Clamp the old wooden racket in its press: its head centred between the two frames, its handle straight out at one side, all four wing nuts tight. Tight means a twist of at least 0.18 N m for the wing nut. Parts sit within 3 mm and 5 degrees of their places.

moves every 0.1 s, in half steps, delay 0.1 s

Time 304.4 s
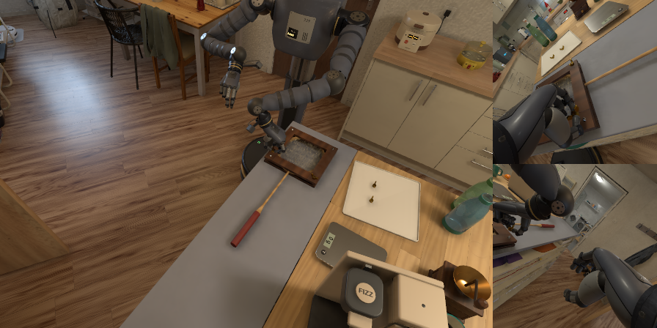C550 R490702506492593463480462410042t515518624i524575626m506575626r490540566l478539559e456687613 L537727460500600500408500538003t519467606i519442608m507455563r490457556l478458551e588657489

hold
hold
hold
hold
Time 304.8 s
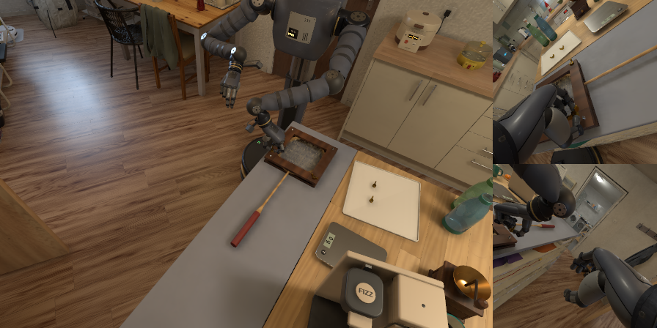C550 R490702506492593463480462410042t515518624i524575626m506575626r490540566l478539559e456687613 L537727460500600500408500538003t519467606i519442608m507455563r490457556l478458551e587657490

hold
L500500500e503514504
Le503528508
Le504532510
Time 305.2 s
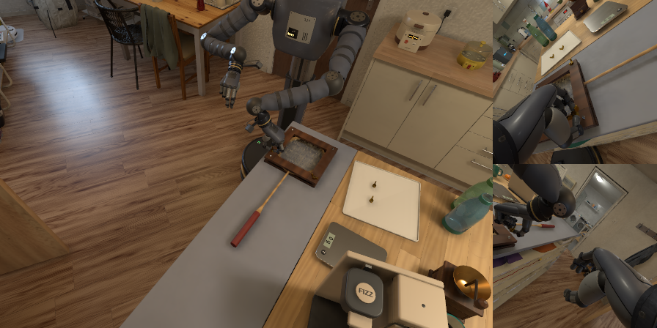C550 R490702506492593463480462410042t515518624i524575626m506575626r490540566l478539559e456687613 L537727460500600500408500539003t519467606i519442608m507455563r490457556l478458551e587658490

Le504528510
hold
L500500500
hold
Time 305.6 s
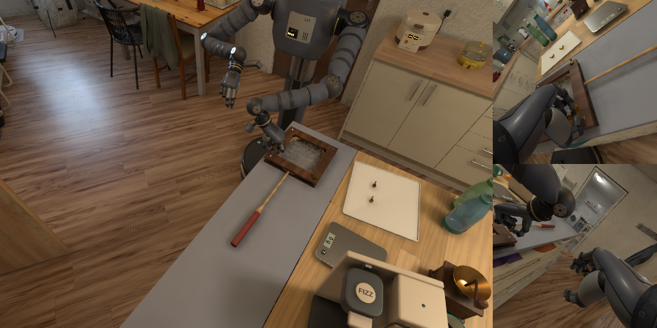C550 R490702506492593463480462410042t515518624i524575626m506575626r490540566l478539559e456687613 L537727460500600500408500538003t519467606i519442608m507455563r490457556l478458551e588664492

hold
L500516498
L498530498
L498528500
L500518500
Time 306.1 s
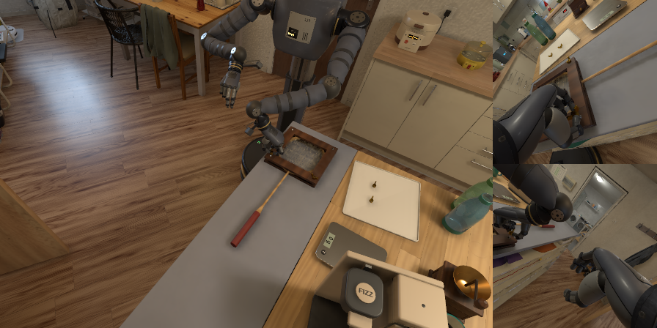C550 R490702506492593463480462410042t515518624i524575626m506575626r490540566l478539559e456687613 L536731459500600500408500538003t519467606i519442608m507455563r490457556l478458551e587665493

L500514502
L500510500
hold
hold
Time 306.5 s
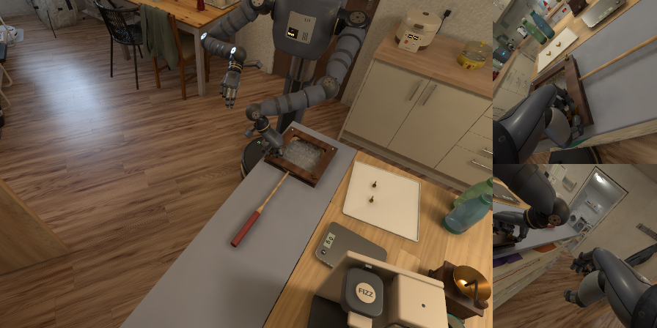C550 R490702506492593463480462410042t515518624i524575626m506575626r490540566l478539559e456687613 L536734460500600500408500538003t519467607i519442608m507455563r490457556l478458551e586667494

L500496500500526500500i500504498
L500492500500558500500t500499499i500501499
L500492498500584500500t500501500i500499500
L502492498500602500500t500503500i501498499e583474463
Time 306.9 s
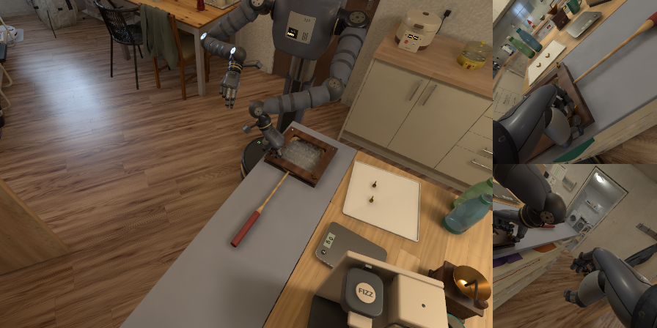C550 R490702506492593463480462410042t515518624i524575626m506575626r490540566l478539559e456687613 L536733459500600500423500564004t519467607i518441608m507455563r490457556l478458551e591666492

L502496500500610500500i500499500e591464464
L500498498500614502500t500501500
L498500498502616502500e596464479
L500500498502616500500
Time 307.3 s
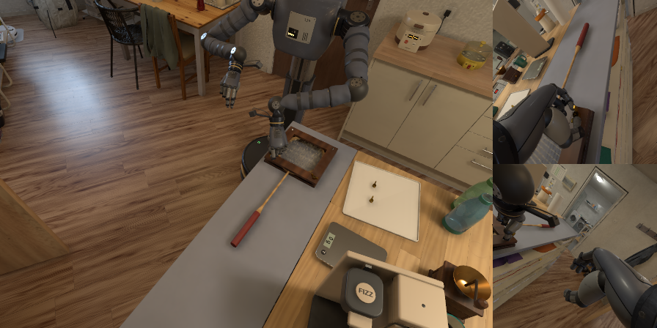C550 R490702506492593463480462410042t515518624i524575626m506575626r490540566l478539559e456687613 L536733459500600500498500600008t519470607i518439608m507455563r490457556l478458551e610660484

L500500498500614500500t499500500e576462491
L498500500500608502500i501501499
L498500500500584502500
L498500498500556502500i501502499e507466495
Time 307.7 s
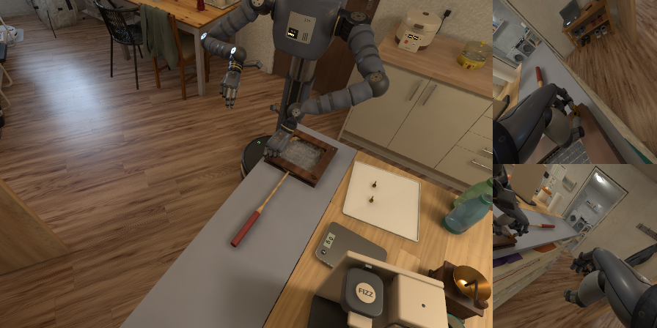C550 R490702506492593463480462410042t515518624i524575626m506575626r490540566l478539559e456687613 L536733459501600500573500568008t518469607i519438608m507455563r490457556l478458551e626651482

L498500498502542502500
L498500500502540500500i500502499
L500500500500542500500i500502499
L500498498500540500500
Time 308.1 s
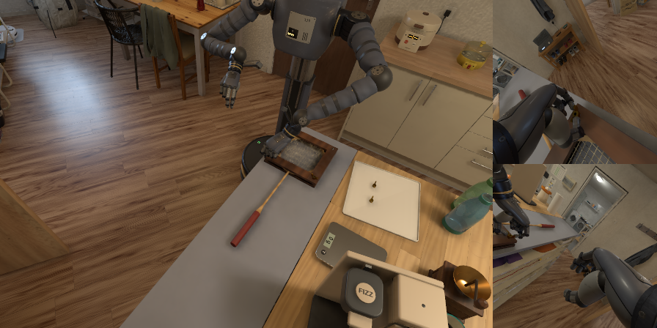C550 R490702506492593463480462410042t515518624i524575626m506575626r490540566l478539559e456687613 L536733459501600500592499540007t518470607i519439608m507455563r490457556l478458551e626644481

L500498498500538500500i500502499e498508500
L500498500500536500500i500502499
L500500500500536502500e522556510
L500500500500538502500e514562512
